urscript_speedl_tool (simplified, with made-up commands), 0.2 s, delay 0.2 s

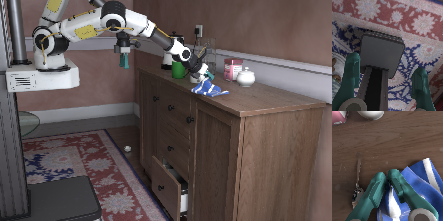R 197 241 1389, 70 57 44, 53 0 -85, 2. L -206 214 1550, 0 100 0, 39 0 -92, 72. Camera 1109, 0 28 96, 100 -1 0

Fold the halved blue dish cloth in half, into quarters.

right: speedl(in_tool([-0.029, 0.010, 0.079, 0.01, -0.27, 0.01]), a=5)
right: rq_move(255)
left: speedl(in_tool([0.000, 0.000, 0.000, 0.00, 0.00, 0.00]), a=5)
left: rq_move(0)
